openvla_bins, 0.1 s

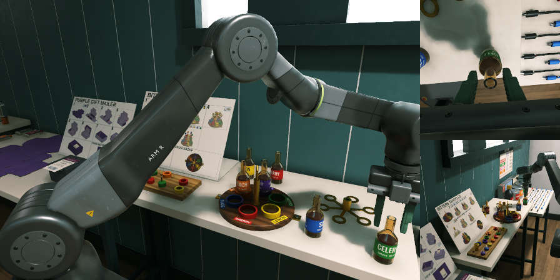R 391 180 625, 3 94 35, 87 15 -47, 38. Base. Camera 494, -2 -94 -35

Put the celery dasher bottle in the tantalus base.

128 128 128 128 128 128 0 128 128 128
